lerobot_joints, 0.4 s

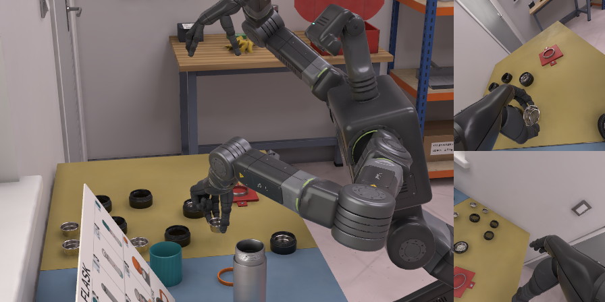R joints 140 34 -64 98 -88 115 -116, 448 -139 345, 0 0 -100, 100 0 0, 96, tips 15 -12 123, 21 106 124, 4 106 125, -13 107 122, -28 104 102. L joints 129 74 -104 121 113 -59 -21, 439 226 54, 0 -1 -100, -43 91 0, 35, tips 15 -21 124, 24 -71 125, 6 -71 125, -10 -40 60, -21 -40 54. Torso joints 125. Base. Camera 424 1617 794, 0 -93 -38, -100 1 0
{"right_j1.pos": 139.8, "right_j2.pos": 34.1, "right_j3.pos": -63.5, "right_j4.pos": 98.1, "right_j5.pos": -88.3, "right_j6.pos": 115.3, "right_j7.pos": -116.0, "right_grip.pos": 100, "right_thumb_x.pos": 14.9, "right_thumb_y.pos": -12.0, "right_thumb_z.pos": 123.1, "right_index_x.pos": 21.1, "right_index_y.pos": 105.6, "right_index_z.pos": 124.2, "right_middle_x.pos": 3.9, "right_middle_y.pos": 106.3, "right_middle_z.pos": 125.3, "right_ring_x.pos": -12.5, "right_ring_y.pos": 106.7, "right_ring_z.pos": 121.6, "right_little_x.pos": -28.1, "right_little_y.pos": 104.4, "right_little_z.pos": 102.2, "left_j1.pos": 128.6, "left_j2.pos": 73.9, "left_j3.pos": -104.3, "left_j4.pos": 120.9, "left_j5.pos": 112.8, "left_j6.pos": -58.9, "left_j7.pos": -21.4, "left_grip.pos": 36, "left_thumb_x.pos": 15.1, "left_thumb_y.pos": -21.1, "left_thumb_z.pos": 124.1, "left_index_x.pos": 23.8, "left_index_y.pos": -71.2, "left_index_z.pos": 125.0, "left_middle_x.pos": 6.0, "left_middle_y.pos": -70.8, "left_middle_z.pos": 125.2, "left_ring_x.pos": -9.6, "left_ring_y.pos": -39.9, "left_ring_z.pos": 60.3, "left_little_x.pos": -21.1, "left_little_y.pos": -40.0, "left_little_z.pos": 54.4, "t1.pos": 125.0, "forward.pos": 0.0, "left.pos": 0.0, "turn_left.pos": 0.0}

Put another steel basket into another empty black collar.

{"right_j1.pos": 140.1, "right_j2.pos": 34.0, "right_j3.pos": -63.4, "right_j4.pos": 98.0, "right_j5.pos": -88.1, "right_j6.pos": 115.5, "right_j7.pos": -116.0, "right_grip.pos": 100, "right_thumb_x.pos": 14.9, "right_thumb_y.pos": -12.0, "right_thumb_z.pos": 123.1, "right_index_x.pos": 21.1, "right_index_y.pos": 105.6, "right_index_z.pos": 124.2, "right_middle_x.pos": 3.9, "right_middle_y.pos": 106.3, "right_middle_z.pos": 125.3, "right_ring_x.pos": -12.6, "right_ring_y.pos": 106.7, "right_ring_z.pos": 121.6, "right_little_x.pos": -28.2, "right_little_y.pos": 104.3, "right_little_z.pos": 102.2, "left_j1.pos": 127.7, "left_j2.pos": 63.4, "left_j3.pos": -105.5, "left_j4.pos": 109.2, "left_j5.pos": 105.5, "left_j6.pos": -54.5, "left_j7.pos": -7.9, "left_grip.pos": 21, "left_thumb_x.pos": 16.0, "left_thumb_y.pos": -36.6, "left_thumb_z.pos": 120.3, "left_index_x.pos": 22.7, "left_index_y.pos": -63.0, "left_index_z.pos": 123.2, "left_middle_x.pos": 6.0, "left_middle_y.pos": -62.6, "left_middle_z.pos": 122.9, "left_ring_x.pos": -9.6, "left_ring_y.pos": -40.9, "left_ring_z.pos": 57.3, "left_little_x.pos": -21.1, "left_little_y.pos": -41.0, "left_little_z.pos": 52.4, "t1.pos": 124.1, "forward.pos": 0.1, "left.pos": 0.1, "turn_left.pos": 0.0}
